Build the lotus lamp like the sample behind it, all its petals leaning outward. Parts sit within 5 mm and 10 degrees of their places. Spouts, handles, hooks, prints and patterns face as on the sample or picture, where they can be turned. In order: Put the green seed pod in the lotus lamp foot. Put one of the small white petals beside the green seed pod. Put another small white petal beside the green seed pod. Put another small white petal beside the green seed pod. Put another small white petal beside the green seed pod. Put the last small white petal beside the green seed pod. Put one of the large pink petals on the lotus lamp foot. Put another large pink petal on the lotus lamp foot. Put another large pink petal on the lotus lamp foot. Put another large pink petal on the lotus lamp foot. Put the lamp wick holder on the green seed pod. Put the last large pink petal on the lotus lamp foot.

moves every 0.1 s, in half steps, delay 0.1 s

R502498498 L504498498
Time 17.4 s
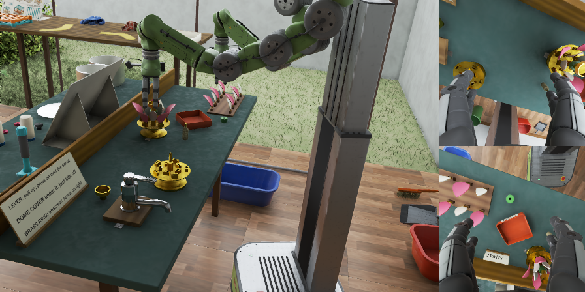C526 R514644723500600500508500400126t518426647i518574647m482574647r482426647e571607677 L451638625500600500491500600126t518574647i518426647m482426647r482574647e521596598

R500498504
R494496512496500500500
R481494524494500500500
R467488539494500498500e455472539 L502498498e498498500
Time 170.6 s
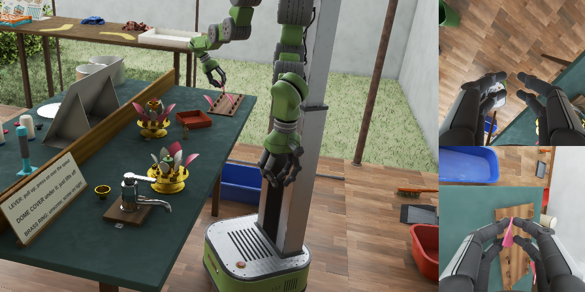C526 R520683821558580486578440480002t518491647i518508647m482509648r482492648e513604765 L554648504500600500406500466016t518516646i518484646m482484647r482516646e565597579

R498448502t500521489i500470482m500471482r500528482
R498434502r500526483
R500430500m500473484r500526484
R500436500
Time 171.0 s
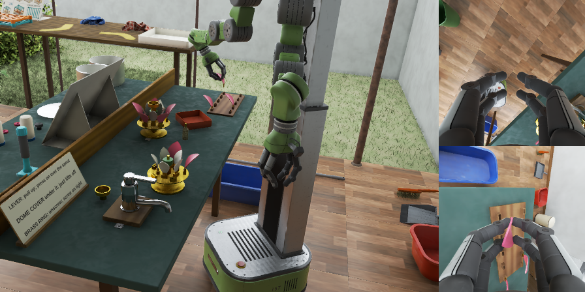C526 R519672821557581486578441480000t518493646i518506647m482507646r482494646e514600763 L554648504501600500406500466016t518516646i518484646m482484647r482516646e565597579

R502448500
R504466502
R504480502
R502490502
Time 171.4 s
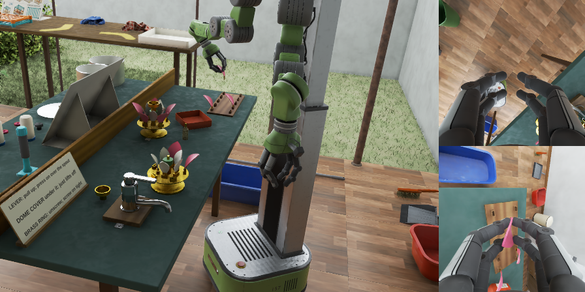C526 R520663821558581486578441480000t518493646i518506647m482507646r482494646e515595762 L554648504500600500406500466016t518516646i518484646m482484647r482516646e565597579

hold
hold
hold
B502502500
B506508499
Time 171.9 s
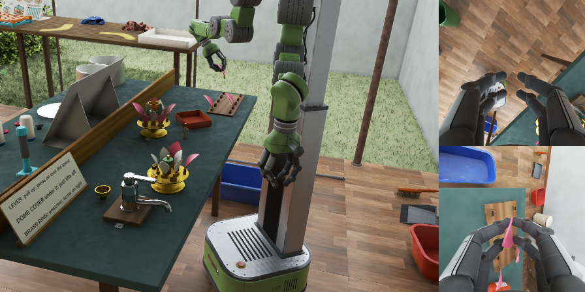C526 R519662821558580486578440480000t518493646i518506647m482507646r482494646e514594762 L554648504500600500406500466016t518516646i518484646m482484647r482516646e565597579

B513518498
B521529496
B529538495
B533544494
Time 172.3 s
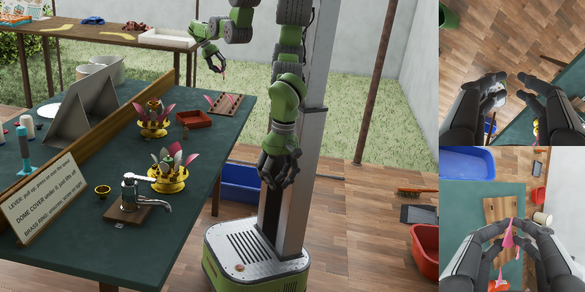C526 R518662815558580485578440480000t518493646i518506647m482507646r482494646e513594755 L551647497500600499406500467016t518516646i518484646m482484647r482516646e563598572

B537549494
B540553493
B542554493
B542555493
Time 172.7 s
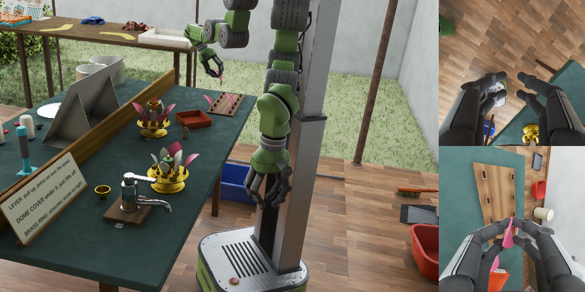C526 R514662791557580484577441478000t518493646i518506647m482507646r482494646e508594732 L541648474500600500405500468016t518516646i518484646m482484647r482516646e554597548

B540553493
B537549494
L504496504500500502500 B534544494
B528537495
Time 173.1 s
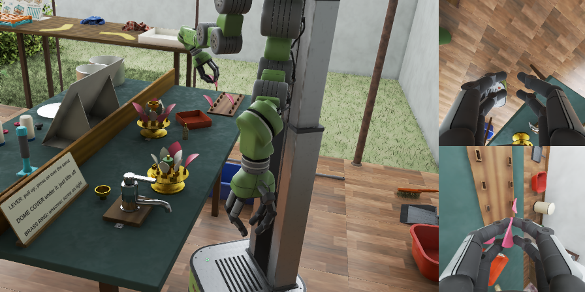C526 R508661765557580483577440477000t518493646i518506647m482507646r482494646e501594707 L529649447501600500405501470016t518516646i518484646m482484647r482516646e544597522

B522530496
B515520498
B508510499
hold
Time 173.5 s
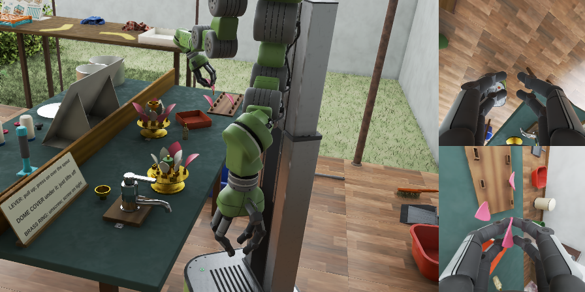C526 R505661750557580483577440476000t518493646i518506647m482507646r482494646e497594692 L522649432500600500404500471016t518516646i518484646m482484647r482516646e538597507

hold
hold
Ri500472483m500473483
hold
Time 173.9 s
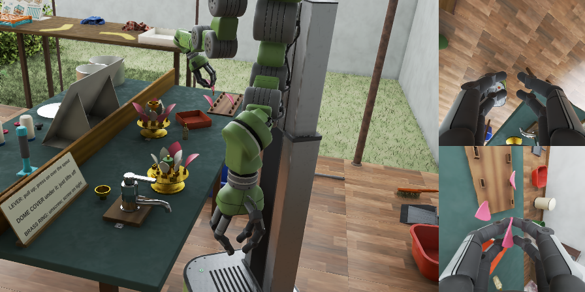C526 R505662751557580482577441476000t518493646i518506647m482507646r482494646e497594692 L522647433500600500404500471016t518516646i518484646m482484647r482516646e538597507

hold
hold
L502500500
hold
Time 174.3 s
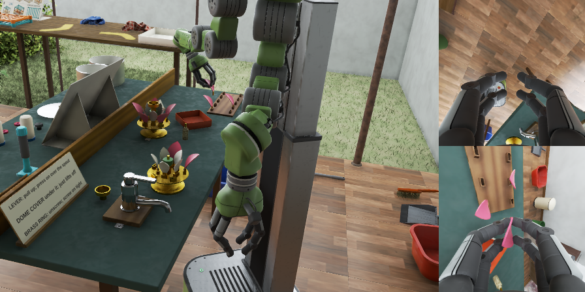C526 R505662750557580482577440476000t518493646i518506647m482507646r482494646e497594692 L522648432500600500404500471016t518516646i518484646m482484647r482516646e538597506

hold
R492498494502500500500
R480494484506502500500e496508480
R461488467510502500500e493516464
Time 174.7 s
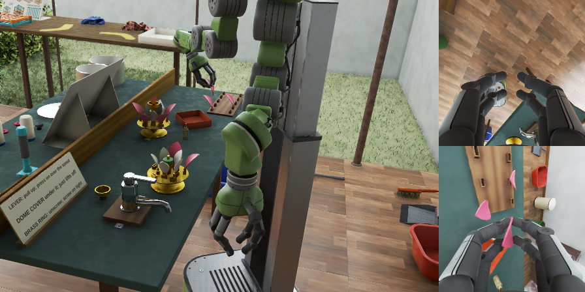C526 R504662750557580483577441476000t518493646i518506647m482507646r482494646e497594691 L522648432500600500404500471016t518516646i518484646m482484647r482516646e538597506

R443486453514504498500e489516454
R425484440518504498500
R417482434520504500500
R414482428520504502500
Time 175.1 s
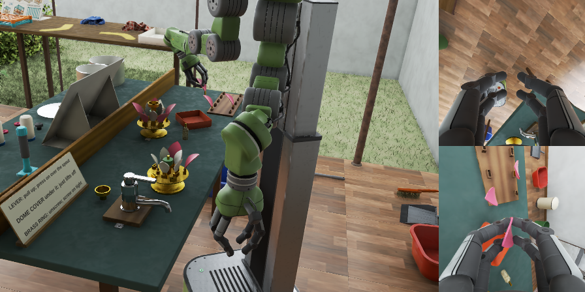C526 R493659742557581490576443468000t518493646i518506647m482507646r482494646e494597682 L522648432500600500404500471016t518516646i518484646m482484647r482516646e538598506

R414482426520506502500
R414484424518506504500
R416484424516504506500
R416484424516504506500
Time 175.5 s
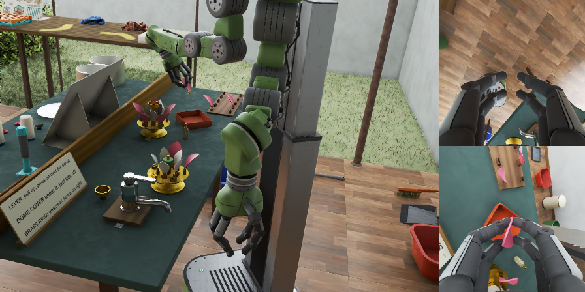C526 R474656727556583500575449458000t518493646i518506647m482507646r482494646e491597670 L522648432500600500404500471016t518516646i518484646m482484647r482516646e538598506

R416486420514504508500
R420488418512504510500
R422488416510504510500
R424490416510502510500
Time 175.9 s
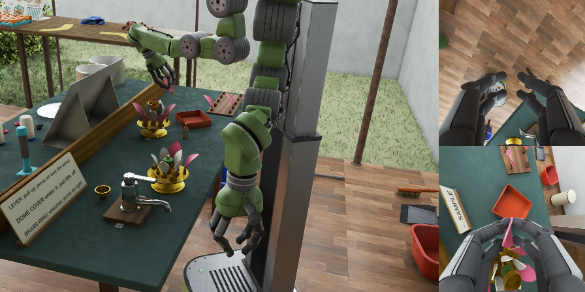C526 R456653712552585509577458451000t518493646i518506647m482507646r482494646e488596663 L522648432500600500404500471016t518516646i518484646m482484647r482516646e538598506

R426492412508502510500e477490471
R430496408506502510500e477484471 Le500500500
R432498406502502510500e475488473
R440504403500502510500e475492471
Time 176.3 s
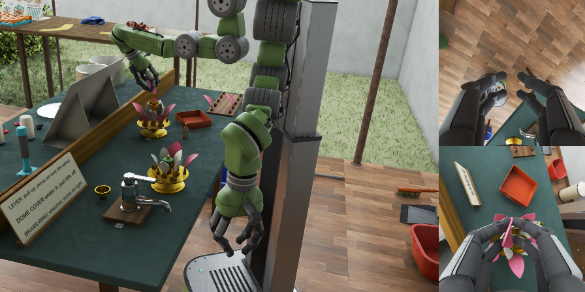C526 R440651694546588514579467448000t518493646i518506647m482507646r482494646e483594656 L522648432500600500404500471016t518516646i518484646m482484647r482516646e538597506

R446504399500502508500e475496469
R456506395500502506500e479496468
R464510393498502506500e483494466 Le500502500
R474510389498502508500e491498466
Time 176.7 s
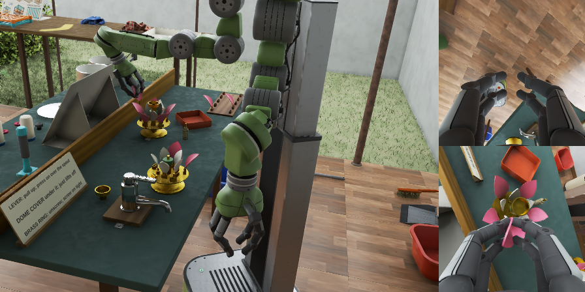C526 R428652673542590515580472447000t518493646i518506647m482507646r482494646e478593650 L522648432500600500404500471016t518516646i518484646m482484647r482516646e538598506

R487512388496502508500e499504464
R501512386494502506500e507508466
R513512388492502506500e513510468
R522512390488502504500t500520489i500473484m500473484e521510472
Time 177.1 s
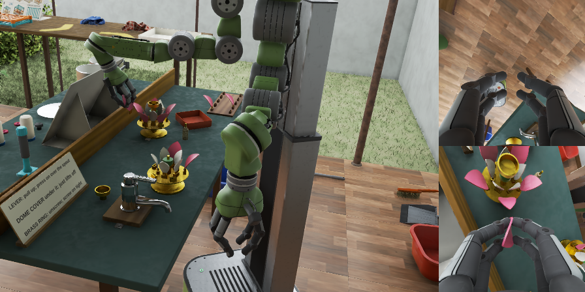C526 R424655650538592513580474446000t518493646i518506647m482507646r482494646e477593643 L522648432500600500404500471016t518516646i518484646m482484647r482516646e538598506

R532512393486504502500e525512477
R542512397484504500500
R550512401482504500500
R556512403480504498500e536522489
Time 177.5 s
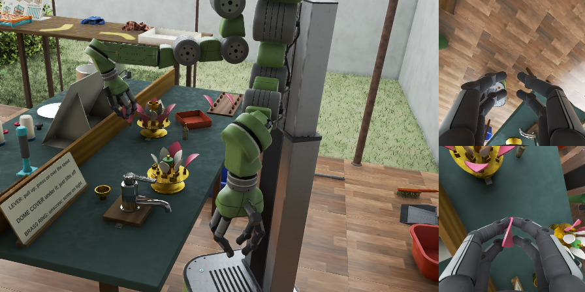C526 R429657627537593505580472447000t518493646i518506647m482507646r482494646e482596637 L522648432500600500404500471016t518516646i518484646m482484647r482516646e538598506

R562512405478504494500e534518491
R564514407476504491500e532520493
R562516409474504491500e518516498 Le500494500
R560516411474504491500
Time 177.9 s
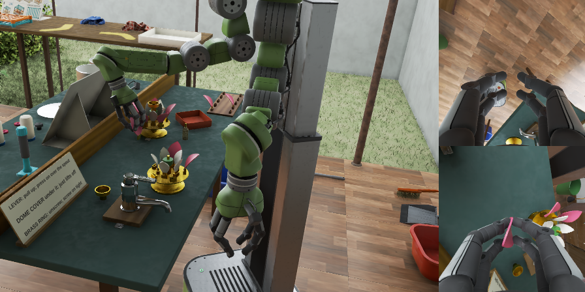C526 R441660606539592492577462449000t518493646i518506647m482507646r482494646e490600635 L522648432500600500404500471016t518516646i518484646m482484647r482516646e538599506

R556516417476504491500
R550520433480504492500
R539520449484504492500
R527520469488502496500
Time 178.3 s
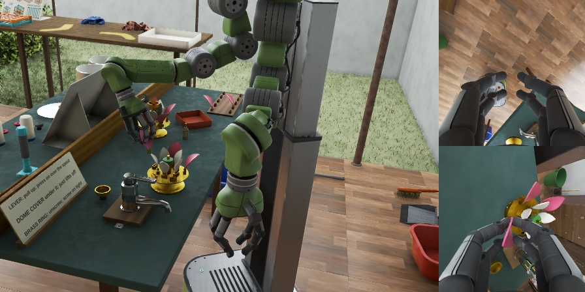C526 R452663588544587478574451454000t518493646i518506647m482507646r482494646e495606634 L522648432500600500404500471016t518516646i518484646m482484647r482516646e538597506

R516518482
R510514494496500500500
R506512500
hold
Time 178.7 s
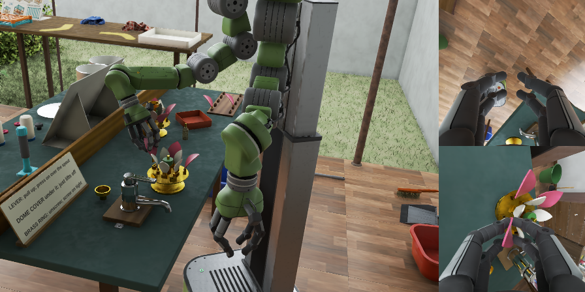C526 R456667582546585473573447456000t518493646i518506647m482507646r482494646e497610634 L522648432500600500404500471016t518516646i518484646m482484647r482516646e538597506

R502502502
hold
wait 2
R502500500500502498500
R504502498500504496500
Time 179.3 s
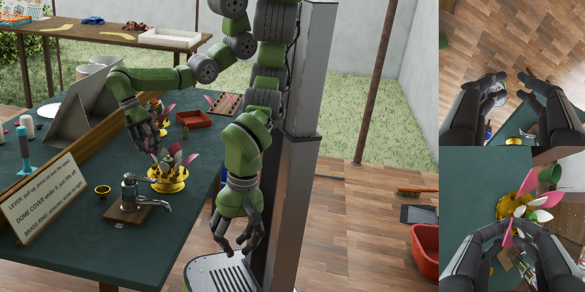C526 R456668582546585473573447456000t518493646i518506647m482507646r482494646e497611634 L522648432500600500404500471016t518516646i518484646m482484647r482516646e538597506

R502504498
R502504500
R502508502
R502510504
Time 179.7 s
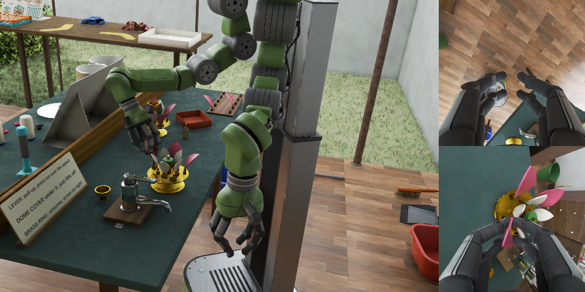C526 R457669581547584472571446455000t518493646i518506647m482507646r482494646e496611634 L522648432500600500404500471016t518516646i518484646m482484647r482516646e538597506

R500512504
R500510502
R502512502
R502510502
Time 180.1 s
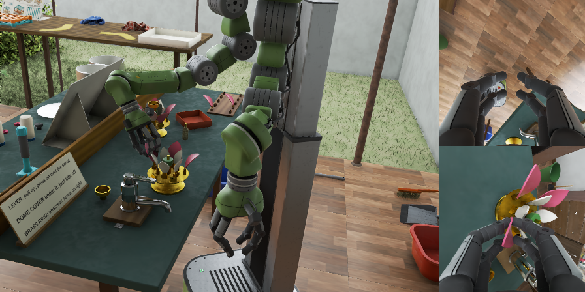C526 R457671582547584472571445455000t518493646i518506647m482507646r482494646e496612634 L522648432500600500404500471016t518516646i518484646m482484647r482516646e538597506

R500508502
hold
hold
hold
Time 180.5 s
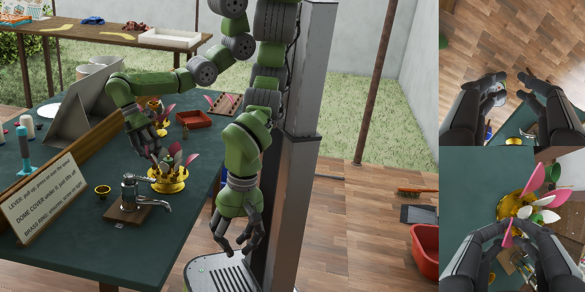C526 R457673582547584472571446455000t518493646i518506647m482507646r482494646e496613634 L522648432500600500404500471016t518516646i518484646m482484647r482516646e538597506

R500500504498500496500t500513493i501481491m501482490r501518490
R498500504496500494500t500503498i500495498m500495498r500505498
Rt500499500i500501500m500501500r500499500e490514498
Rt500499500i500501500m500501500r500499500e496516498
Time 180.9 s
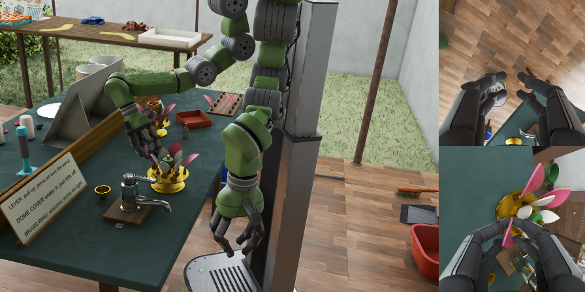C526 R456673582549582471569443456000t518492646i518507647m482508646r482493646e495613633 L522648432500600500404500471016t518516646i518484646m482484647r482516646e538597506

Rt500498500i500501500m500501500r500499500
R502500502500500500500t500498500i500502500m500502500r500498500
Rt500493500i500508499m500507500r500492500
hold
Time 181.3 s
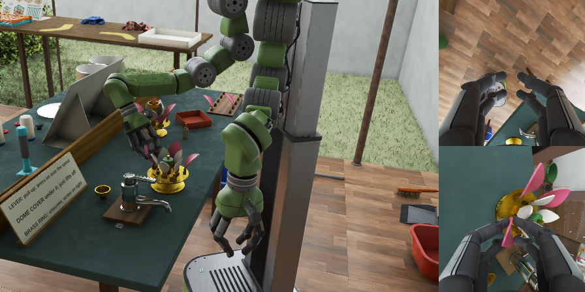C526 R456673582549582471569443456004t518490646i518509647m482510647r482491646e495614633 L522648432500600500404500471016t518516646i518484646m482484647r482516646e538597506

Rt500496500
Rm500502500
R496494506
R490488510
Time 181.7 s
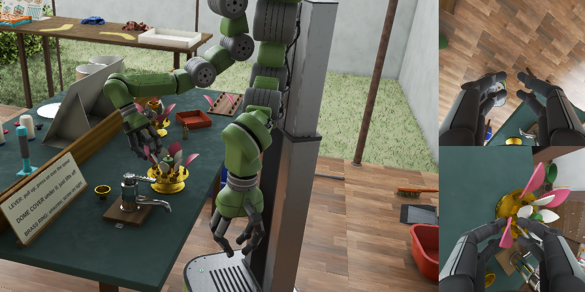C526 R456673582549582471569443456017t518484646i518517646m482516647r482484646e495614633 L522648432500600500404500471016t518516646i518484646m482484647r482516646e538597506

R480478518
R469468525
R459466543502498500500
R453468565504496502500
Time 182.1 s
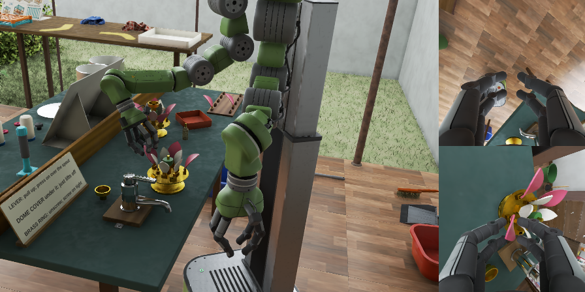C526 R452669585549582471569443456017t518484646i518517646m482517647r482484647e492611634 L522648432500600500404500471016t518516646i518484646m482484647r482516646e538597506

R448474585504496502500
R448480597506494502500
R448484603506494504500
R450488605506494506500
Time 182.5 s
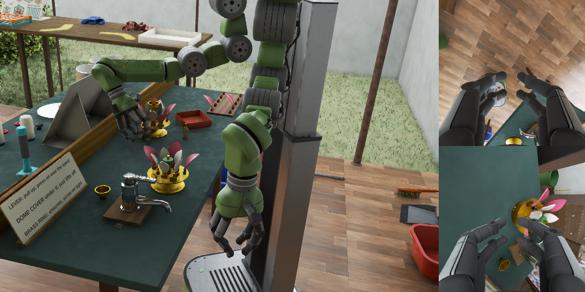C526 R442664600549583474571445456017t518484646i518517646m482517647r482484647e486604636 L522648432500600500404500471016t518516646i518484646m482484647r482516646e538597506

R458490609506492506500
R465492613506492506500
R475490615506492506500
R483492618506492508500
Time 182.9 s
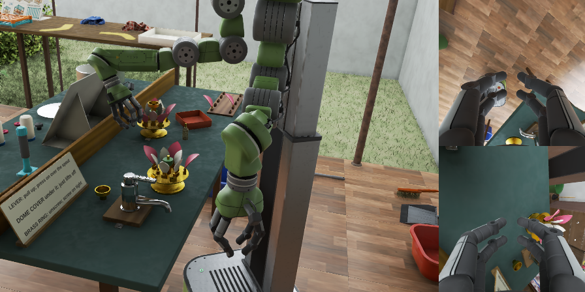C526 R433662622547586479575449458017t518484646i518517646m482517647r482484647e480597641 L522648432500600500404500471016t518516646i518484646m482484647r482516646e538597506

R491492620504492508500e499488532
R499494620502492508500e505496534
R505494618502494508500e509500534
R511494618502494508500e509498532
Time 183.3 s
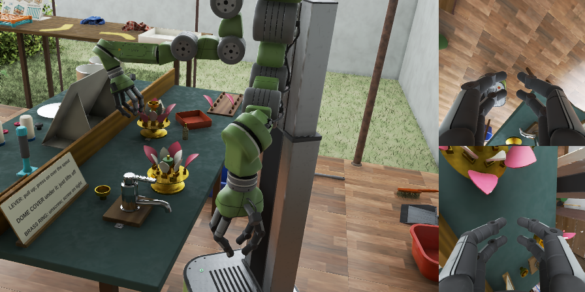C526 R431660646543589482579454460017t518484646i518517646m482517647r482484647e480594648 L522648432500600500404500471016t518516646i518484646m482484647r482516646e538598506

R515496616500492508500e509502534
R519496616500492506500e507500534
R525498617500492506500e505498536
R529498617500492504500e503496538
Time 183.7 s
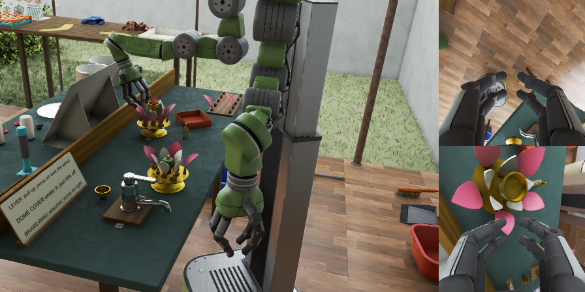C526 R434659670539591484583458464017t518484646i518517646m482517647r482484647e483594655 L522648432500600500404500471016t518516646i518484646m482484647r482516646e538598506

R535500615500492502500e501500540
R537502613498494500500e499502542
R544504611498494498500
R548506609500494498500
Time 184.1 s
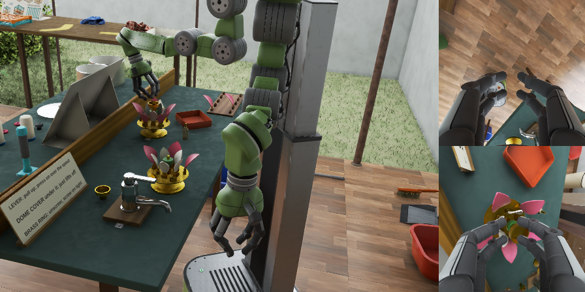C526 R442659693538591484586459469017t518484646i518517646m482517647r482484647e483593663 L522648432500600500404500471016t518516646i518484646m482484647r482516646e538598506

R552508605500494496500
R556512601500494494500
R560514599500494492500
R564516597500494492500
